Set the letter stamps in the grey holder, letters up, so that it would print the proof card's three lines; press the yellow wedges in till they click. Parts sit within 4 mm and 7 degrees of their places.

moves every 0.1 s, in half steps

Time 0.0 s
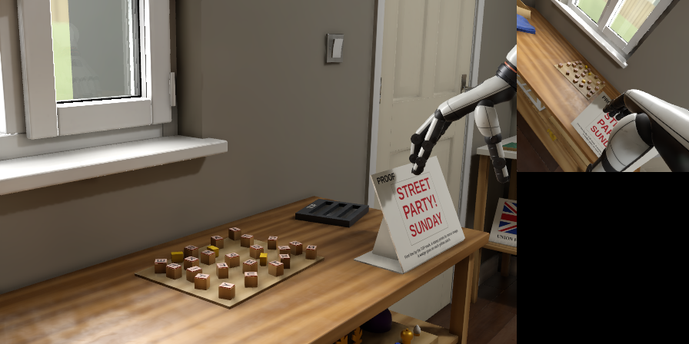C512 R603563549499600500410499543136t521485675i530648677m506649678r482650673l460647646e669469446

hold
Ri499500500m500498500
Ri497500500m500473498r500485502l500497502
Ri494500500m501437479r501441491l502469509
Ri493500499m502423446r502417458l509424494
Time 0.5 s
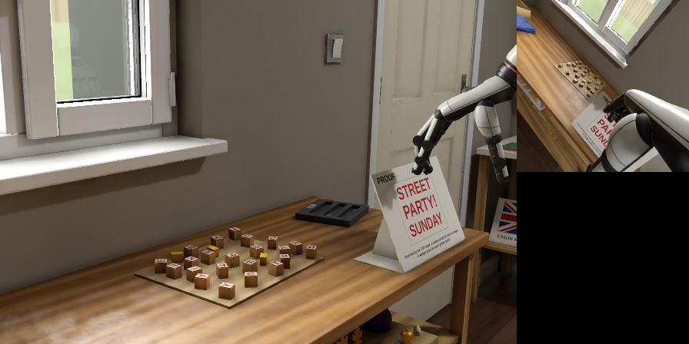C512 R603563549499600500410499543134t521485675i528648677m506631677r482639674l460644647e669469446

Rm503446439r503431425l510414454
Rm502478458r502469435l506446436
Rl501487452
R500500500m500499491r501500492l499502479
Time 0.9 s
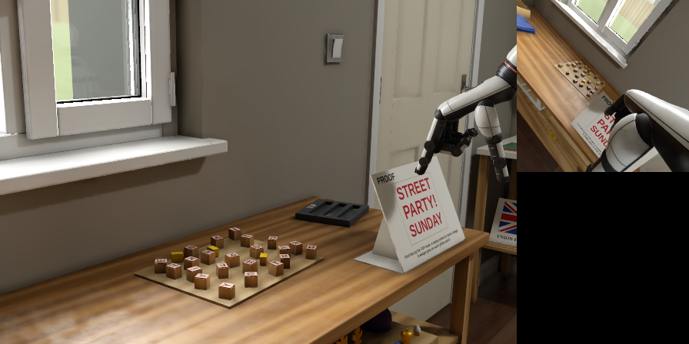C512 R603563549499600500410499543097t521484675i522643678m509562612r485557597l469554593e669469446

Ri500501500m500500493r501500497l501502491
R501490499t500506501i500496500
R501478499t500511501i500490500l501500498
R500458500t500513501i500488500
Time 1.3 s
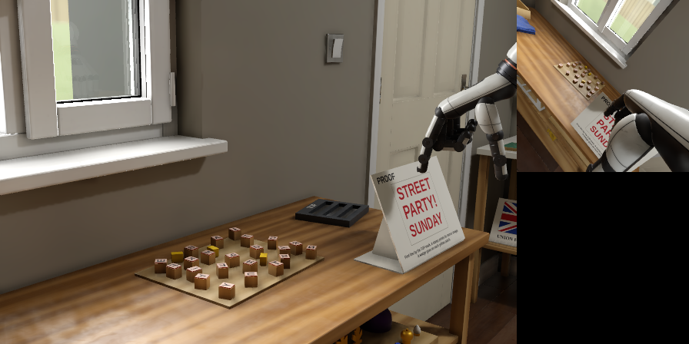C512 R603561549499600500410499543088t522491676i522638678m509562605r486557594l470556585e669469445

R500438500t500513500i500489500
R501438499t499512500i499488500
R501454499t499512500i499488500
R500474500t500513500i500489500
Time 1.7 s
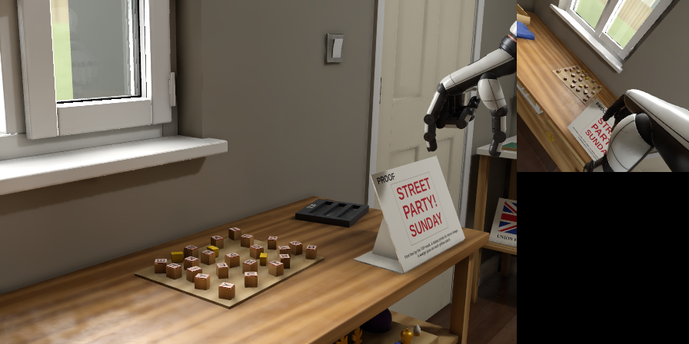C512 R603549548499600501410499543064t521507677i521622678m509562605r486557594l470555585e670469443

Rt500512500i500489495
Rt501510499i500488488
Rt500509494i501488481
Rt500510486i502489484
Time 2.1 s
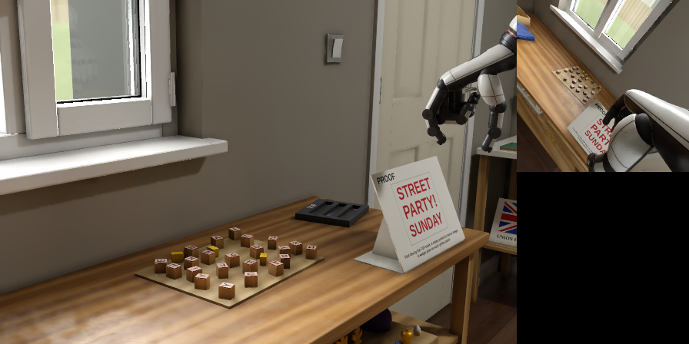C512 R603548548499600500410499543041t522521675i522604665m509562605r486557594l470555585e670469443

Rt501508483i502490491
Rt500503492i502490498
Rt502505491i501494499
Rt502510495i501496500 B502498500
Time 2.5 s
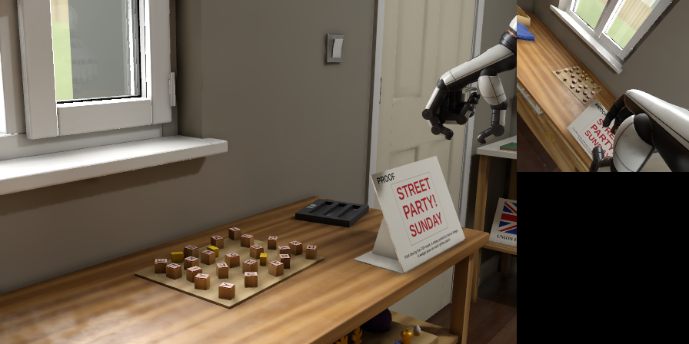C512 R603548549499600500410499543026t522530660i525593657m509562605r486557594l470555585e670469443

Rt502511495 B508492500
Rt501509498i500498500 B517482500
Rt500500499 B526472500
Rt499498499i500495498m500500499r500501499l501500499 B532465500
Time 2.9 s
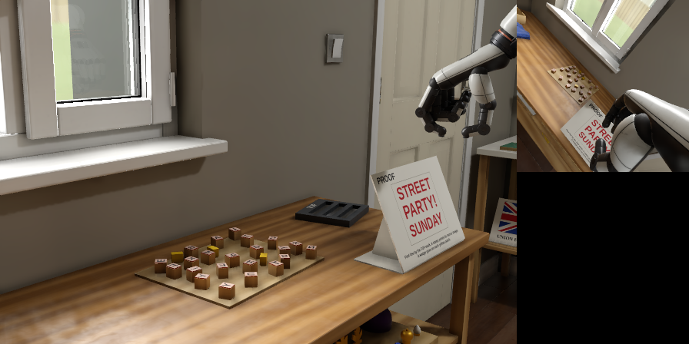C512 R601547555499600501410499543014t524541655i525591657m509562605r486557594l470555585e667469452

Rt500498500i500499500m500500501r499500500l501500500 B538459500
Rt500502500i500499500m500500501 B541456500
Rt501508498i501495498m500500498r500500498l500501498 B541456500
Rt501504500i500501500m500501500r500500501l500500501 B540457500
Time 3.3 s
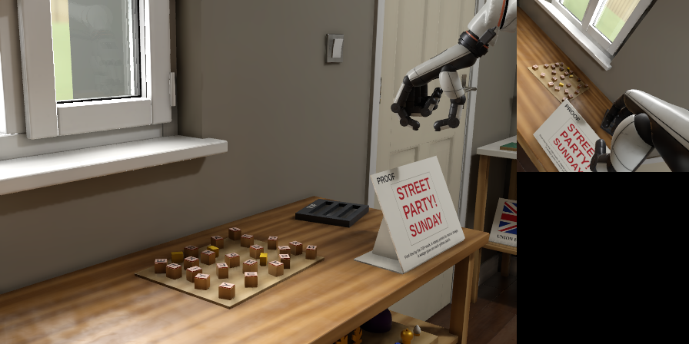C512 R592548582499600500410499543012t524541654i525588656m509561605r486557593l470556584e659469477

Rt500501501r500500501l500500501 B536461500
B531467500
Rm500500501 B524475499
B514485499
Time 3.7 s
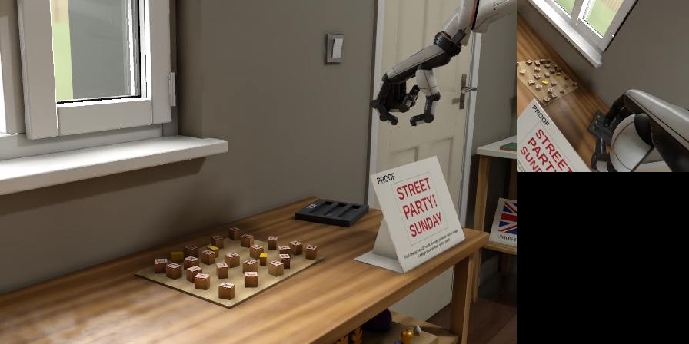C512 R586548602500600500410500543013t524543655i525590656m509562605r486557594l469555585e653469496

B506493500
hold
hold
hold
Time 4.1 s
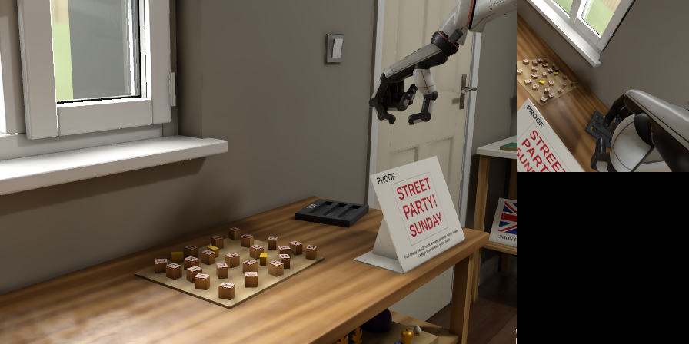C512 R586548603499600500410500543013t524542655i525590656m509562606r486557594l469555585e652469498

R499500499
R486504495
R470508488500502500500
R450516480500504500500
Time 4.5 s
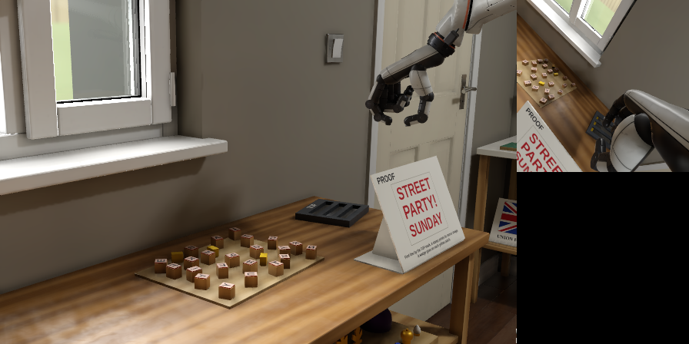C512 R583548603499600500410500543013t524542655i525590656m509562606r486557594l469555585e652469498

R430520472500506500500
R410528464500506500500
R396532459501508501500
R389534458501510501500
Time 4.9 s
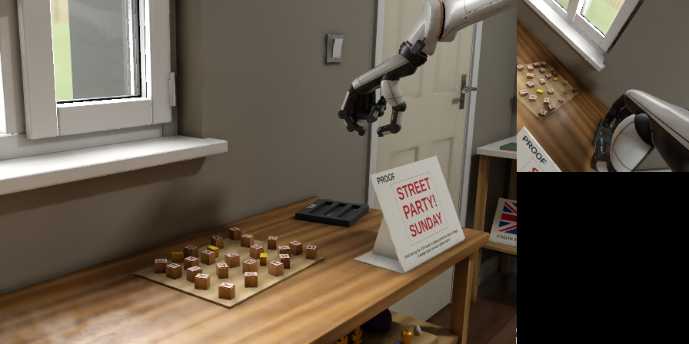C512 R564555596501600499413501548013t524542655i525590656m509562606r486557594l469555585e651469501

R387534456503510503500
R389534458503508503500
R390532456503508503500
R388532455502510504500
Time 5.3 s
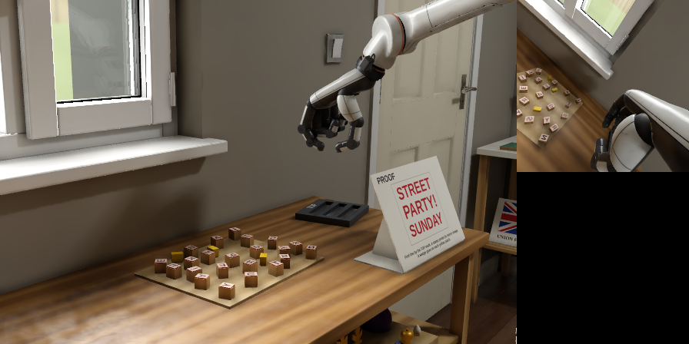C512 R539562587502600500416501555013t524542655i525590656m509562606r486557594l469555585e643470507

R393532456502510504500
R406528463500506503500
R420524468500504503500
R441518477502504504500
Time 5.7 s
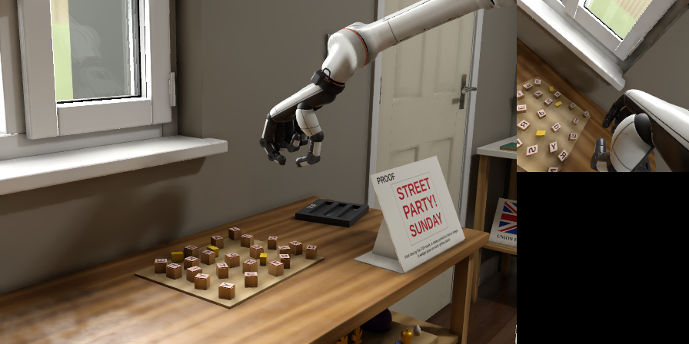C512 R519569579502600500419502559013t524542655i525590656m509562606r486557594l469555585e631472512

R463510484
R484502493500502503500
hold
R500498500
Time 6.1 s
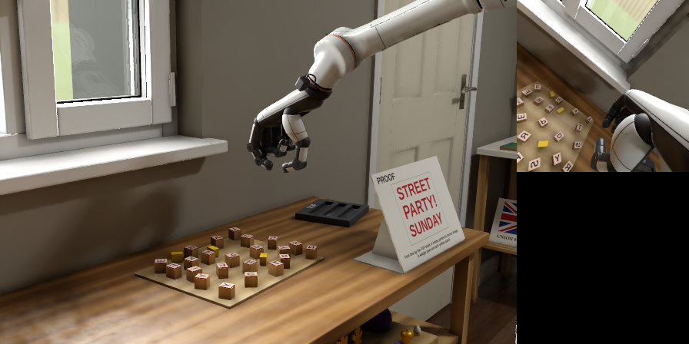C512 R513571577501600500421501561013t524542655i525590656m509562606r486557594l469555585e627473512

hold
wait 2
R504498498
R506496500
hold
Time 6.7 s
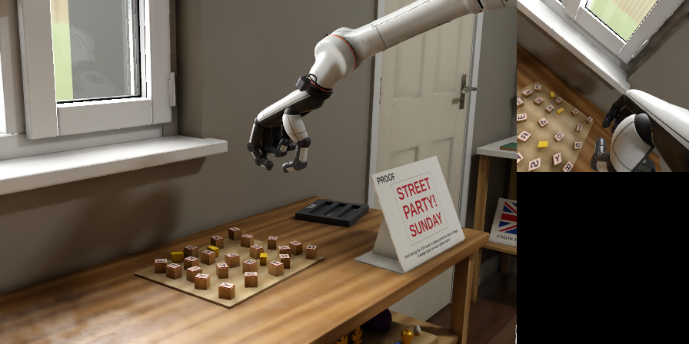C512 R513570577500600500421500561013t524542655i525590656m509562606r486557594l469555585e628473512

hold
hold
R501504499
R501516499e500518500
R503532500e500536500
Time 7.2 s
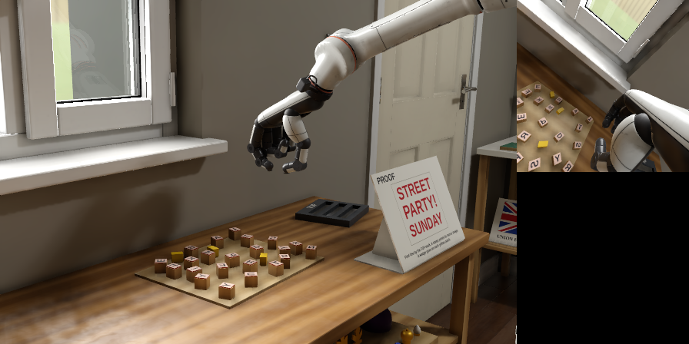C512 R513572577500600500421500561013t524542655i525590656m509562606r486557594l469555585e628475512

R503544500e500544500
R501544499e500542500
R501540499e500540500
R503528500e501538499
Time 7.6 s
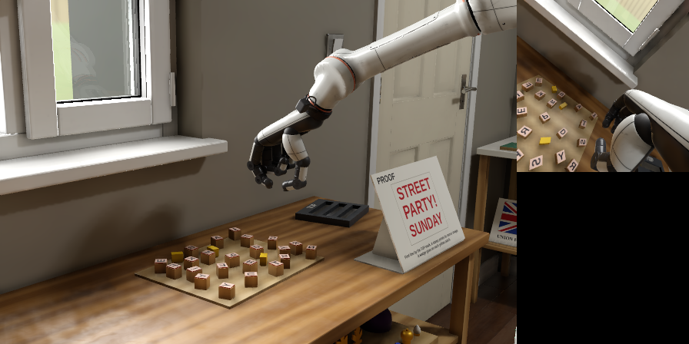C512 R513582577500600500421500561013t524542655i525590656m509562606r486557594l469555585e627484512

hold
hold
R500496500
hold
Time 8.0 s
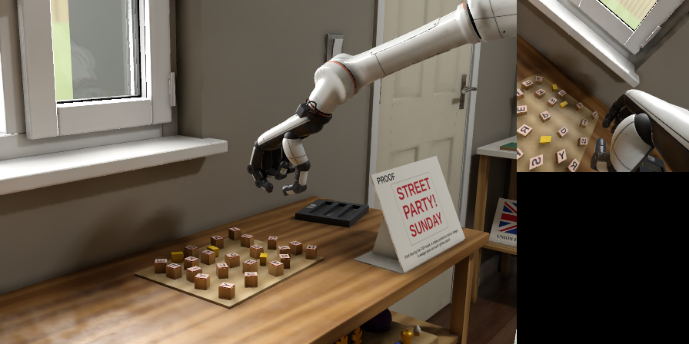C512 R513584577500600500421500561013t524542655i525590656m509562606r486557594l469555585e628487512

hold
R503494500500492500500
R501492501500484500500
R494490506500474500500
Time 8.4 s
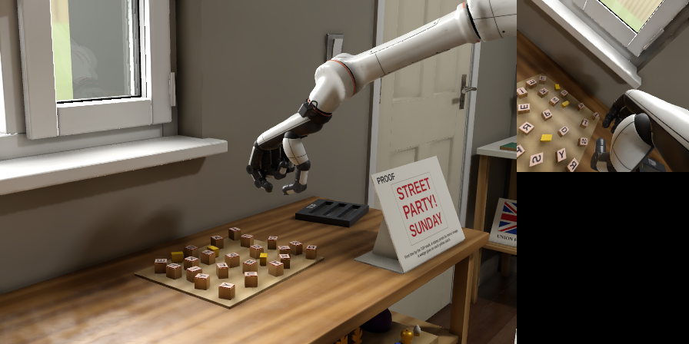C512 R513583577500600500417500556013t524542655i525590656m509562606r486557594l469555585e628487513

R489496509500464500500
R492506506500458500500
R496516504499456501500
R497520503499454501500
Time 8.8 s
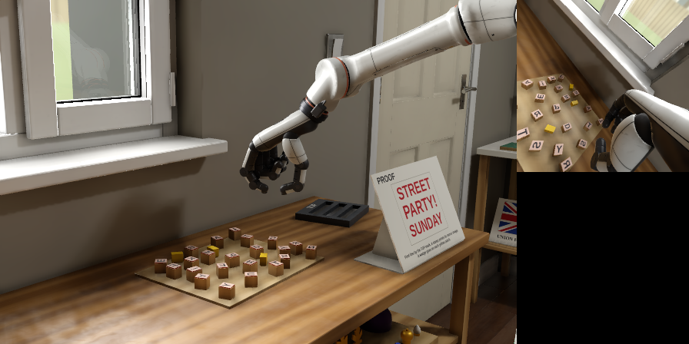C512 R511584578501600501404501528013t524542655i525590656m509562606r486557594l469555585e625489517

R499522501499450501500
R499522501496448502500
R499522501496444502500
R500524500497440500500
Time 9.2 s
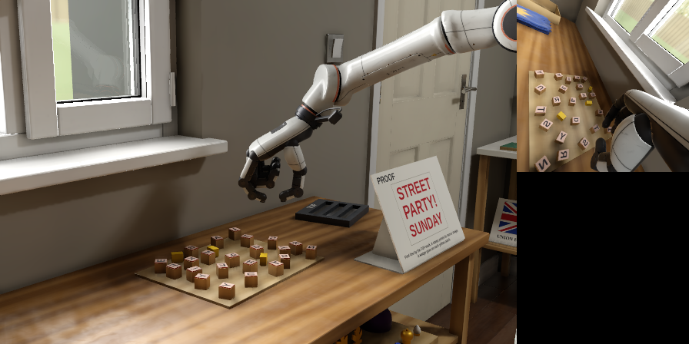C512 R510589578500600501401501488013t524542655i525590656m509562606r486557594l469555585e619493525

R501526499497438500500
R500528500497436500500
R500526500497438500500
R501526499496438499500
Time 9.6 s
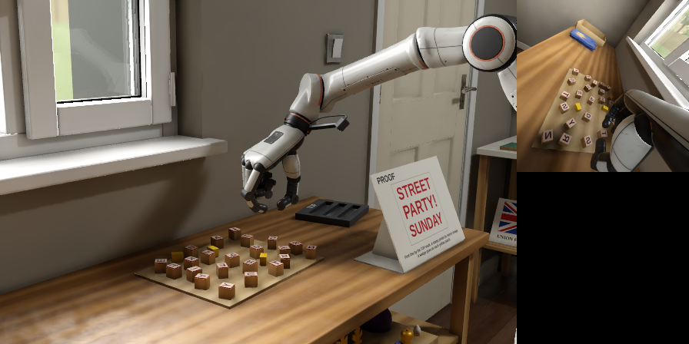C512 R509595578499600502418500443013t524542655i525590656m509562606r486557594l469555585e609502535

R501526499497438497500
R501530499497438497500
R501530499497438497500
R501530499498438496500
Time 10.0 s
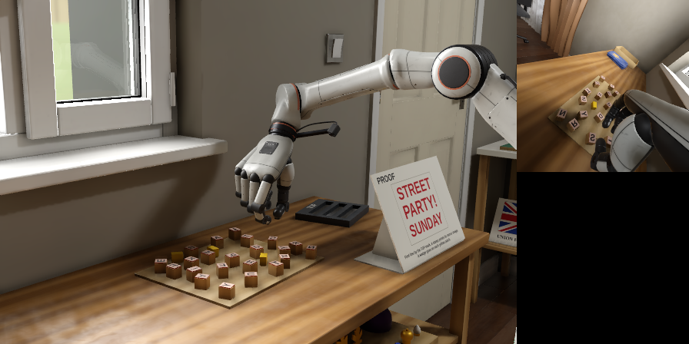C512 R509601578499600501452500412013t524542655i525591656m509562606r486557594l469555585e599516544

R501528499498446496500
R503524497498458496500
R503518497500474497500
R501516499500486497500
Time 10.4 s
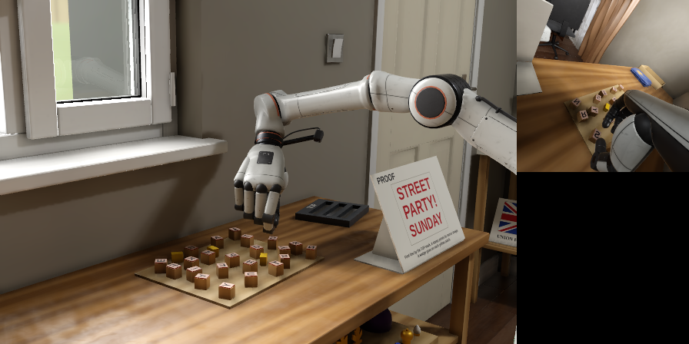C512 R509605578499600500482500402013t524542655i525591656m509562606r486557594l469555585e591529547

R501510499500494497500
hold
hold
hold
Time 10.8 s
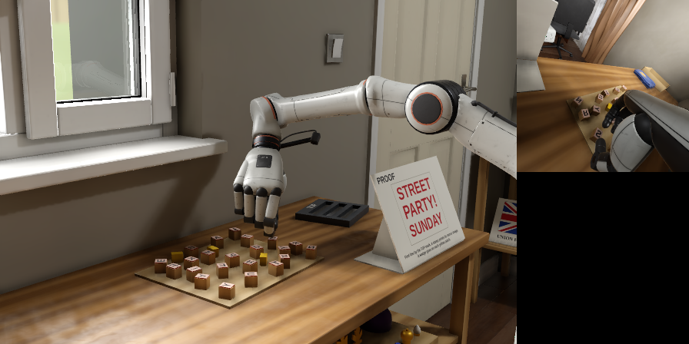C512 R509607578500600500486500401013t524542655i525591656m509562606r486557594l469555585e589532547

R506506497499500499500
R507514496
R504516496
R503512497
